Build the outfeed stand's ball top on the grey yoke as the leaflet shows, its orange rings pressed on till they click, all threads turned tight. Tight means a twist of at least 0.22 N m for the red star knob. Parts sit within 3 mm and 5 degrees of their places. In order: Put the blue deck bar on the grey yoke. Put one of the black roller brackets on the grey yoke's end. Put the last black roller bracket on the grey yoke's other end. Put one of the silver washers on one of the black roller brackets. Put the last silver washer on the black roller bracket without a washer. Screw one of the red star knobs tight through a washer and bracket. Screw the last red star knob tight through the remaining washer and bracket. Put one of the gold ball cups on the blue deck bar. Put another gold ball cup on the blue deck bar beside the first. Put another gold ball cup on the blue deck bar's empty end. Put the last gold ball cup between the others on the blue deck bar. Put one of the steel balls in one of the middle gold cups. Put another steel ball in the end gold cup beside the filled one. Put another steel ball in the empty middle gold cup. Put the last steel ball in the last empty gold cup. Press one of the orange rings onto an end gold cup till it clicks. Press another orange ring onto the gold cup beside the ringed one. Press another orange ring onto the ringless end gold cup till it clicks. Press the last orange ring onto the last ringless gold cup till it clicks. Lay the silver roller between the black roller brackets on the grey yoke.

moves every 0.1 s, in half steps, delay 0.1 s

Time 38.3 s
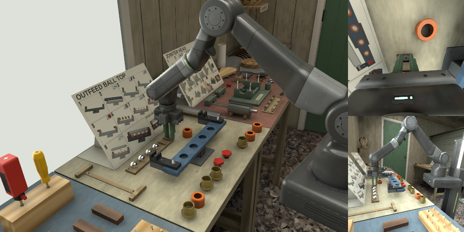C526 R488657513500600500585500448016e531531466

hold
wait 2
R502492498
R508472500500494500500
R518450502500484500500
R544434507500462500500
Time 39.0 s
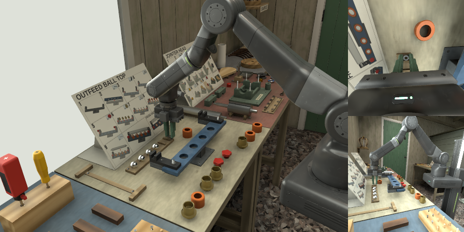C526 R488653513500600500587500451015e532529465

R567430511500440500500
R583438513500428500500
R587450513500424500500
R589458514500422500500
R589466514500420500500
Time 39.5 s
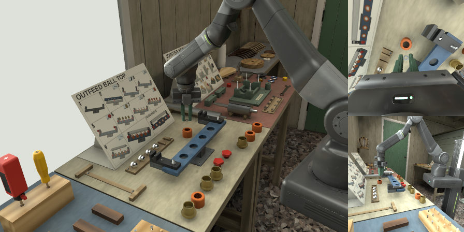C526 R508637517499600500600501510015e547514464

R587470513500420498500
R587476513500422498500
R583486513500424498500
R575498511500432500500
R554514507500450500500
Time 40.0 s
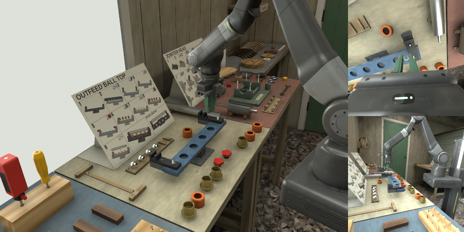C526 R531631521500600500567500574015e561505465

R532524502500470498500
R514518501
hold
R501498496500500500500
R501498496
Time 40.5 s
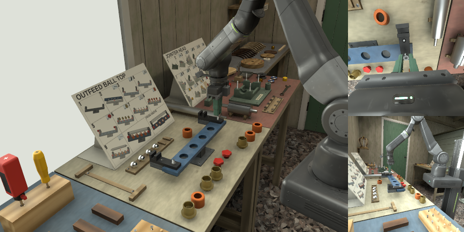C526 R537635522500600500552500585015e563505468

hold
hold
R500502498
R500506498
R500508498
R500510498
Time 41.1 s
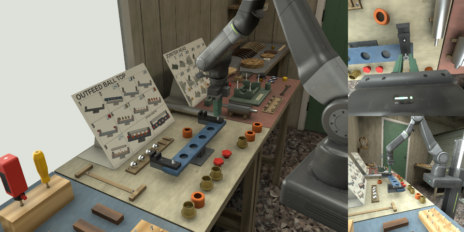C526 R537636521500600500552500585015e563505468

R500510498
R500510498
hold
hold
hold
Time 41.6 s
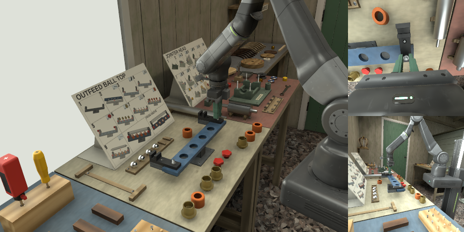C526 R537638521500600500552500585015e561507470

R502506498
R502512498500500500511
R500510500
R500502500
hold
hold
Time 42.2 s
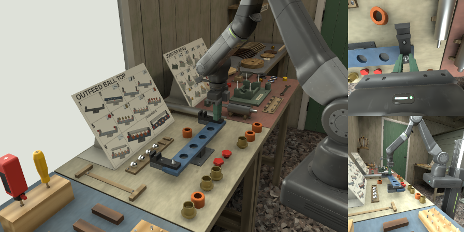C526 R537640521500600499552500585017e561508471

hold
R500494498
R500476498
R501458496500498500500
R503456486500490500500
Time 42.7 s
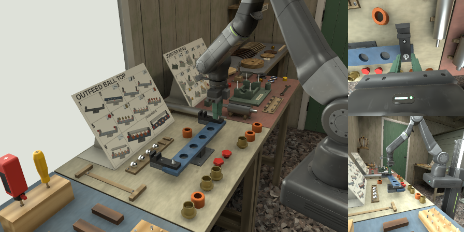C526 R537637521500600500552500585026e562507469

R504464470500478500522
R505484446500460500500
R505506424500444500500
R506524411500434500500
R508534408500428500500
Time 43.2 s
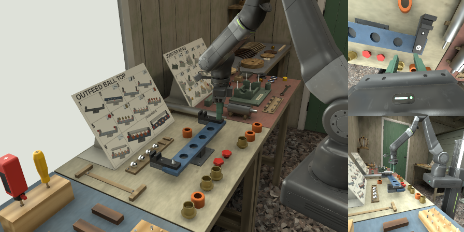C526 R538633508500600500519500598048e565500461

R508538408500430502500
R508540412500434502500
R506544418500438500500
R506548428500446500500
R504544450500462500500
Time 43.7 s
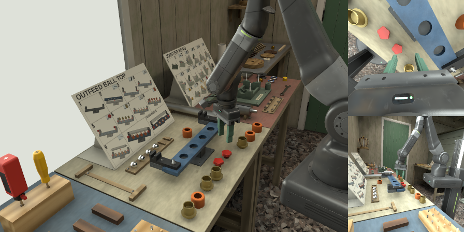C526 R540644484500600500457500590048e558500453

R504536470500478500500
R503522486
hold
hold
hold
R502510498
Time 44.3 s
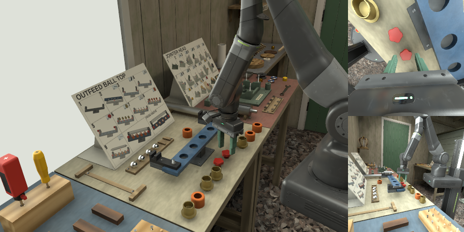C526 R540651479500600500444500583048e551504453

R502520498
R502524498
R500522500500500500475
R500514500
hold
